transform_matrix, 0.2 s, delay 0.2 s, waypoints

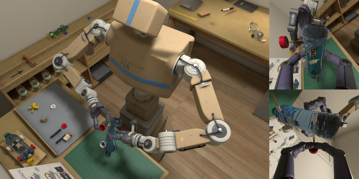R 420 47 217, 46 88 9, -67 28 68, 0, tips 0 -8 131, 0 6 131. L 407 77 162, 5 -89 -46, -75 27 -61, 45, tips 0 33 145, 0 -29 146. Base. Camera 710 410 1087, -50 -34 -79, -56 83 0
right matrix: -0.577 -0.674 0.461 0.420 0.377 0.280 0.883 0.047 -0.724 0.683 0.093 0.217; gripper: 0.000; thumb: 0.000 -0.008 0.131; index: 0.000 0.006 0.131
left matrix: -0.662 -0.747 0.054 0.407 -0.378 0.271 -0.885 0.077 0.647 -0.607 -0.462 0.162; gripper: 0.045; thumb: 0.000 0.033 0.145; index: 0.000 -0.029 0.146
base: 0.000 0.000 0.000

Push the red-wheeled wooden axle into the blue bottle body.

right matrix: -0.582 -0.670 0.461 0.420 0.374 0.283 0.883 0.047 -0.722 0.686 0.086 0.217; gripper: 0.003; thumb: 0.000 -0.012 0.130; index: 0.000 0.010 0.131
left matrix: -0.662 -0.747 0.054 0.407 -0.379 0.272 -0.885 0.076 0.647 -0.607 -0.463 0.162; gripper: 0.031; thumb: 0.000 0.017 0.141; index: 0.000 -0.005 0.139
